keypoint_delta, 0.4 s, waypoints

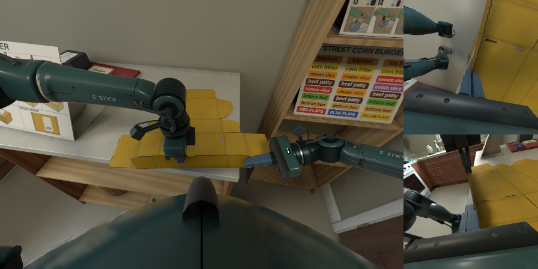R 139 426 249, -94 33 -2, -2 0 100, 0. L -61 408 255, 0 100 -1, -1 1 100, 3. Base. Head 0 50. Camera 472, 0 77 64, 100 0 0

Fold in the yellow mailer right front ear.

R453500552502502493501502493 L500500500501501495500501504 B500500500 E500500
